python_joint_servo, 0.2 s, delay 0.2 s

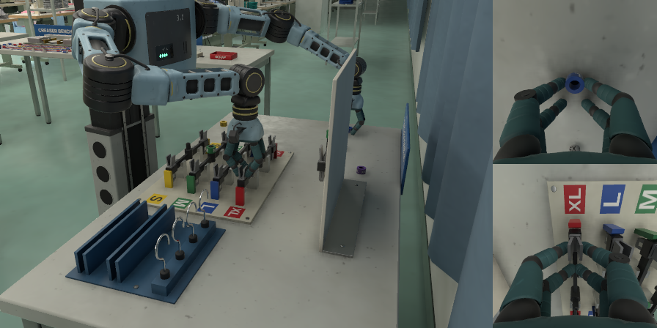R joints 74 45 -87 109 -104 85 55, 435 -145 83, 1 0 -100, -99 -17 -1, 8, tips 19 -12 130, 19 13 131, -19 6 128, -19 -6 128. L joints 81 56 -109 58 -79 65 10, 522 474 11, 0 0 -100, 98 17 0, 22, tips 19 19 131, 19 -19 131, -19 -20 131, -19 18 131. Torso joints 729. Base. Camera 895 -1001 523, -43 81 -40, 88 47 0
right.servo_j([1.285, 0.779, -1.520, 1.905, -1.818, 1.490, 0.957])
right.gripper.move(0.008)
right.move_thumb(0.019, -0.012, 0.130)
right.move_index(0.019, 0.013, 0.131)
right.move_middle(-0.019, 0.006, 0.128)
right.move_ring(-0.019, -0.006, 0.128)
left.servo_j([1.420, 0.975, -1.910, 1.009, -1.384, 1.134, 0.182])
left.gripper.move(0.022)
left.move_thumb(0.019, 0.019, 0.131)
left.move_index(0.019, -0.019, 0.131)
left.move_middle(-0.019, -0.020, 0.131)
left.move_ring(-0.019, 0.018, 0.131)
torso.move(0.729)
base.move(0.000, 0.000, 0.000)

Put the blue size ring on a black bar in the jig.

right.servo_j([1.271, 0.776, -1.530, 1.896, -1.834, 1.473, 0.954])
right.gripper.move(0.000)
right.move_thumb(0.019, -0.011, 0.130)
right.move_index(0.019, 0.011, 0.130)
right.move_ring(-0.019, -0.005, 0.128)
left.servo_j([1.471, 1.011, -1.910, 1.078, -1.408, 1.173, 0.218])
left.gripper.move(0.004)
left.move_thumb(0.019, 0.008, 0.127)
left.move_index(0.019, -0.003, 0.125)
left.move_middle(-0.019, -0.006, 0.126)
left.move_ring(-0.019, 0.004, 0.126)
